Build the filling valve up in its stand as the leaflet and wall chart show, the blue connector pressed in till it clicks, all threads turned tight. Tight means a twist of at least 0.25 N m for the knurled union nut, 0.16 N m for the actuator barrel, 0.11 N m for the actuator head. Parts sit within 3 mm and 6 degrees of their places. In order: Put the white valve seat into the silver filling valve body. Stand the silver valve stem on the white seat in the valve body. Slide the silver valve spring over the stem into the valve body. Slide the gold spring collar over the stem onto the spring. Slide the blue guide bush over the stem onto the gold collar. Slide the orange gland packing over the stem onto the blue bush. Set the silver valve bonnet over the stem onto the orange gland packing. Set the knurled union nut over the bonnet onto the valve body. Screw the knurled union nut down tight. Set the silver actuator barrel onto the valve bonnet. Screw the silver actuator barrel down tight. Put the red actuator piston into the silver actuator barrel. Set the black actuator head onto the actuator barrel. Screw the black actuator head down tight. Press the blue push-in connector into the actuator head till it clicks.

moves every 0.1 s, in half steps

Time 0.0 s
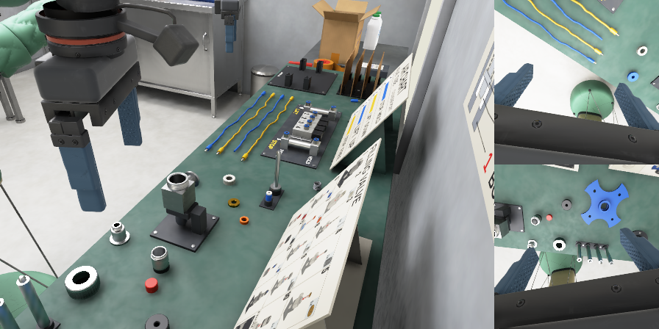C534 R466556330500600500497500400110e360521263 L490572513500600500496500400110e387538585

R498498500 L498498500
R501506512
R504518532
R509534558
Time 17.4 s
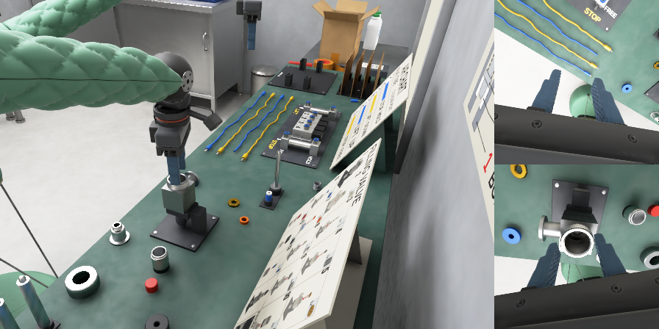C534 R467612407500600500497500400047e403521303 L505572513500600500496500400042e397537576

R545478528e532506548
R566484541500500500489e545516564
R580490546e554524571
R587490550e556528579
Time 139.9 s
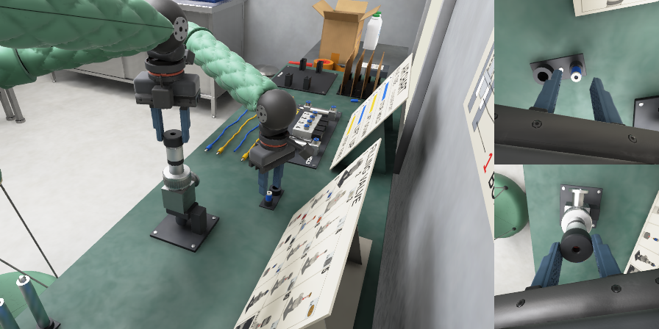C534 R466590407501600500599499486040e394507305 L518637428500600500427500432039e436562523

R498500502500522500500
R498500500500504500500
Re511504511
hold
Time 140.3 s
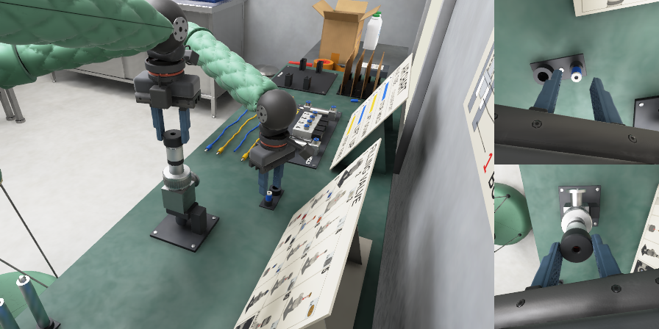C534 R466590407501600501598499482040e393506306 L518637428500600500427500432039e436562523

hold
R498500502500498500510
hold
hold
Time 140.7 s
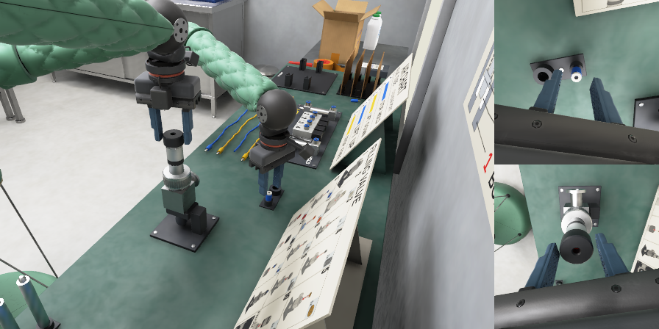C534 R466591407501600500598500482050e393505306 L518637428500600500427500432039e436562523

hold
R496496500500492500500
R496496500500456500500
R498496500498416500500
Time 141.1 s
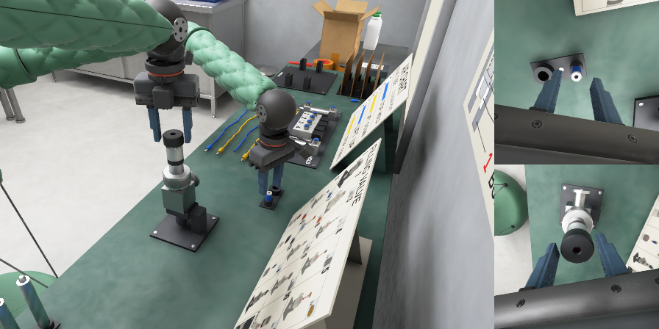C534 R465590407501600500600499504050e394507305 L518637428500600500427500432039e436562523

R500498500498396500500
R500498502500392500500e533556484
R498498500500390500500
R496496502500392500500
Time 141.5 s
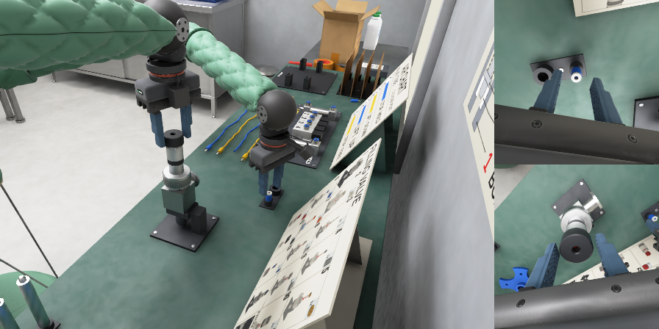C534 R466591406500600500575500567050e399517300 L518637428500600500427500432039e436562523

R496496502500390500500e530550490
R498498500500394500500
R498498502500390500500
R498498502500392500500e528548497
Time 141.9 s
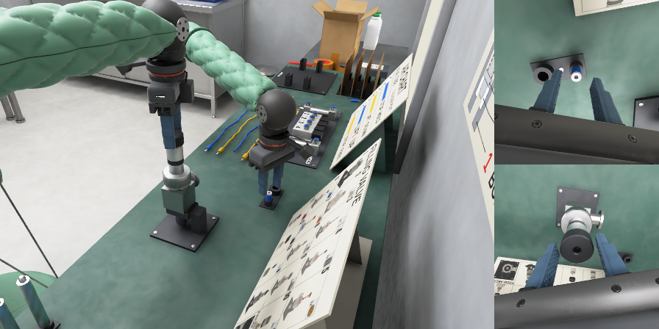C534 R466591407500600500494500600050e403526297 L518637428500600500427500432039e436562523

R498496502500392500500
R496496502500390500500e522542497
R496498500500390500500
R498496500500394498500
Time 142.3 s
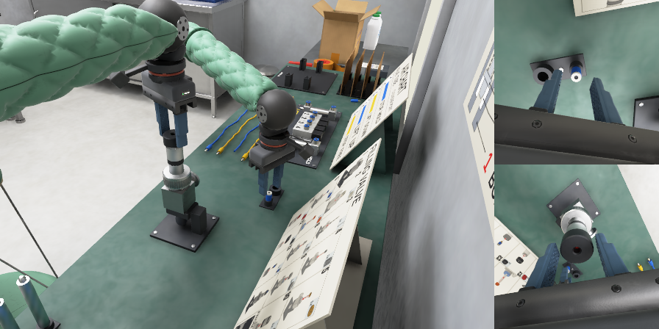C534 R466590407500600500424500565050e406534295 L518637428500600500427500432039e436562523

R498498502500392500500e522542501
R498498502500390500500
R498498502500392500500
R498498502500392500500e520540503
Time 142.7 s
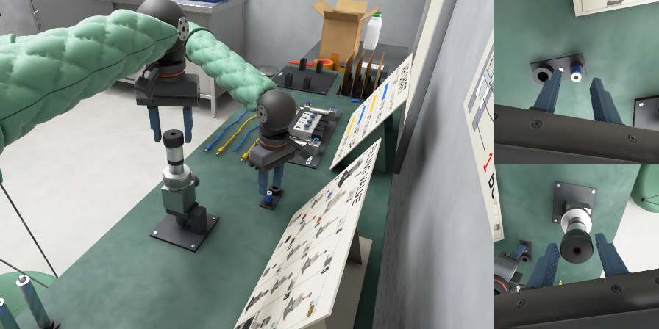C534 R466591407500600500400500491050e409541294 L518637428500600500427500432039e436562523

R498496502500392500500
R496496502500392500500e518536505
R498498502500392500500
R498498502500390498500e516532507
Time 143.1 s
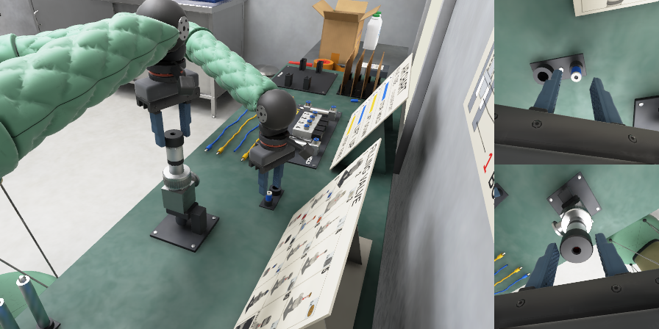C534 R466590407500600500430500428050e411548293 L518637428500600500427500432039e436562523

R498498502500394498500
R496496500498392500500
R498496500498390500500e516534507
R498496502500392500500
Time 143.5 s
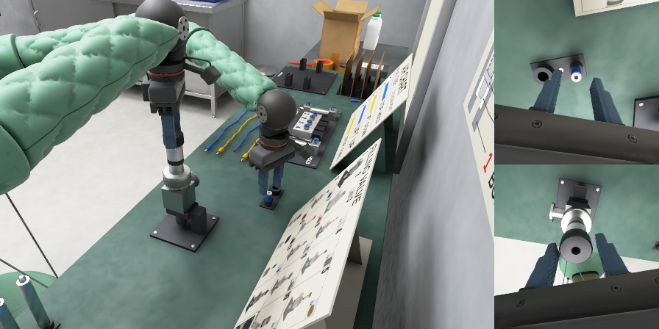C534 R466590407500600500512500401050e413553293 L518637428500600500427500432039e436562523

R498496502500390500500e514530507
R498498502500398500500
R498496502500436500500
hold
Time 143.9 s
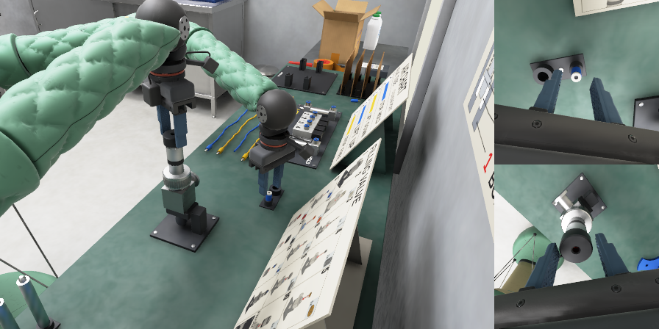C534 R466590407500600501564500423050e414557294 L518637428500600500427500432039e436562523

hold
R496498502498500498460
R496498502498500498460
R498498502500500500460
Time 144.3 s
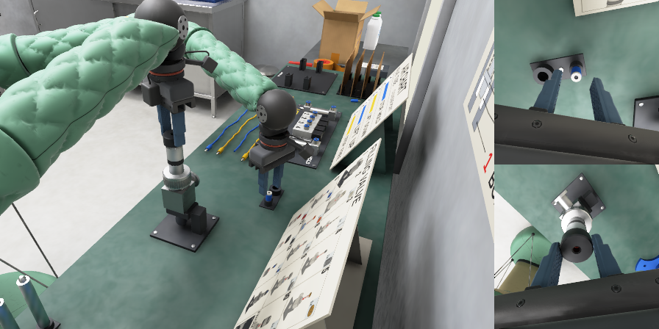C534 R466590407501600500565499424040e414557294 L518637428500600500427500432039e436562523

R498496502500500500460
R498498502500508500500
R498498502500546500500
R498498502502588500500e498486504
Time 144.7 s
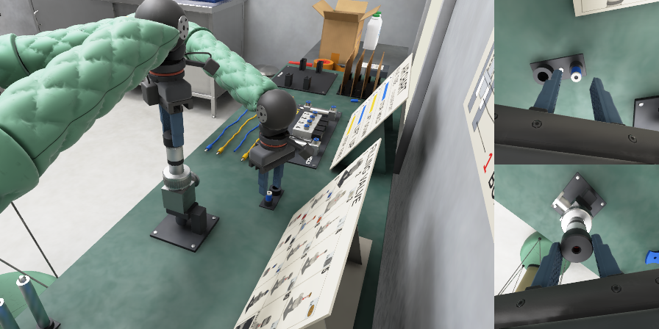C534 R466590407500600500546500411040e414557294 L518637428500600500427500432039e436562523

R498498502502608500500
R498498500500610500500
R498498500500610500500e498484504
R498498502502612500500
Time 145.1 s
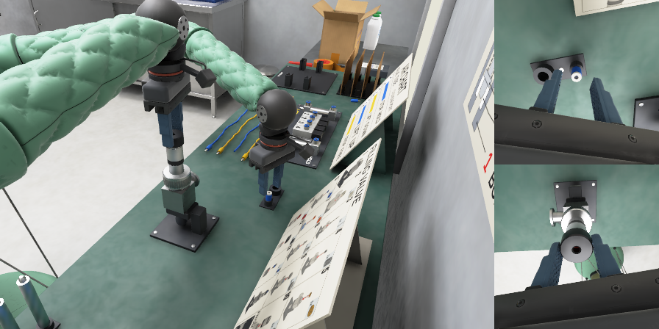C534 R466590407500600500478500402040e412551294 L518637428500600500427500432039e436562523

R498498502502614500500e496480506
R498498500500612500500
R498498500500612500500
R498498500500612498500e496478506
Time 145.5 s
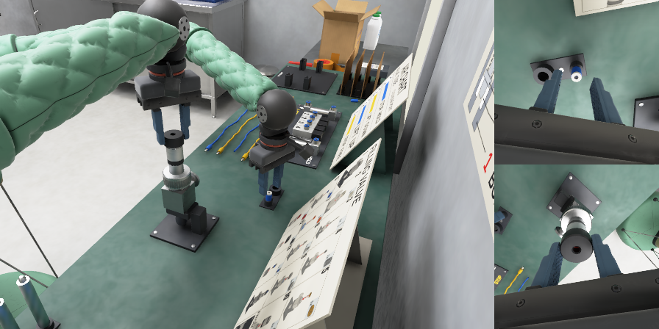C534 R466590407500600500413500450040e410545294 L518637428500600500427500432039e436562523

R498498500500610498500
R498498500500612500500e494474508
R498498500500612500500
R498498500500612498500
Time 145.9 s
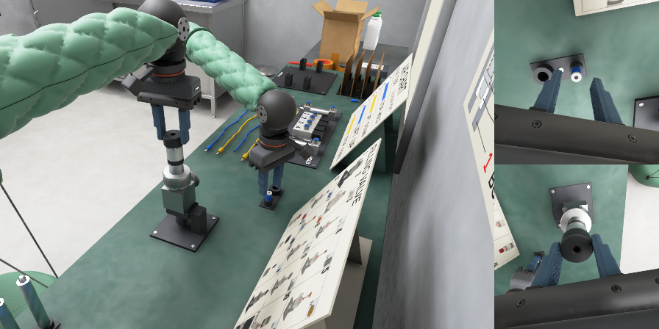C534 R466591407500600501408500539040e408539294 L518637428500600500427500432039e436562523

R498498500498614500500e495472512
R498498500498610500500
R498498500498612500500
R498498500500612500500e495472514
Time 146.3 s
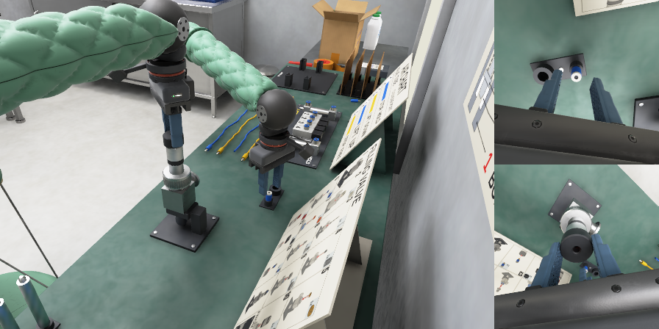C534 R466591407500600500456500590040e405532296 L518637428500600500427500432039e436562523

R498498500500612500500
R496498500500612500500
R496498500500610500500e493466520
R496498502500612500500
